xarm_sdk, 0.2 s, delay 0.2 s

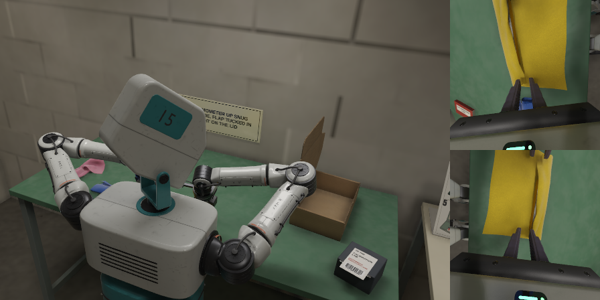R 373 -7 39, 34 13 -93, 94 -3 34, 22. L 387 195 37, 34 -3 -94, -94 3 -34, 23. Camera -617 -439 901, 83 31 -47, 37 -93 5
right.set_servo_cartesian([372.7, -6.5, 38.8, 160.1, -7.6, 90.7])
right.set_gripper_position(149)
left.set_servo_cartesian([387.2, 195.3, 36.9, -160.0, -0.8, -92.2])
left.set_gripper_position(154)

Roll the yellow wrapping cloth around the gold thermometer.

right.set_servo_cartesian([359.5, -5.7, 54.9, 164.9, -7.5, 90.1])
right.set_gripper_position(176)
left.set_servo_cartesian([375.7, 195.8, 54.1, -164.8, -1.1, -92.2])
left.set_gripper_position(174)
